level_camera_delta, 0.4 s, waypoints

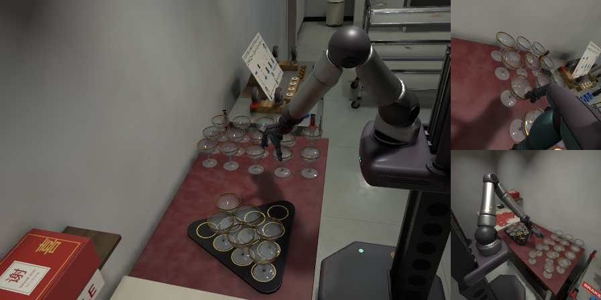R 103 807 1173, 0 100 -1, -44 0 90, 94, tips 15 -8 124, 24 101 126, 6 102 125, -10 40 66, -21 39 59. Base. Camera 960, -5 56 83, 100 9 0

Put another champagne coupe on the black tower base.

R546520558500535499501t500499500i500500500m500500500l500500500
